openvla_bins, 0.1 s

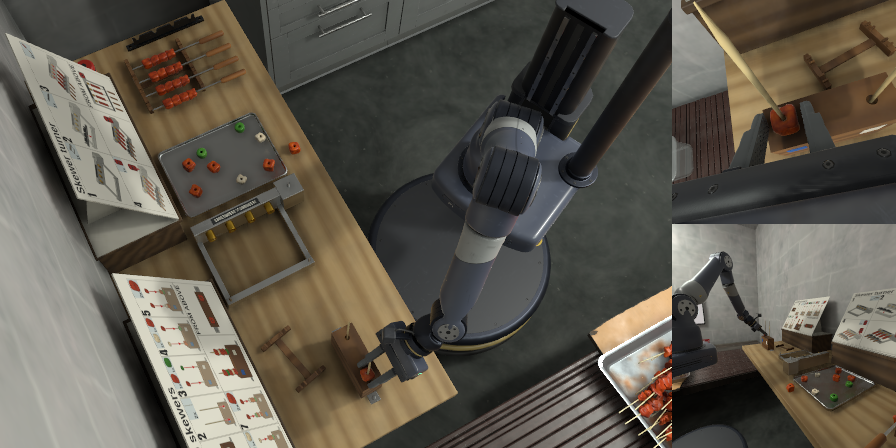R 69 309 1514, -66 56 49, -45 -83 34, 37. Base. Camera 1621, 2 -39 -92

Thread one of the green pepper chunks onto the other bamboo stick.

129 127 127 128 128 128 89 128 128 128
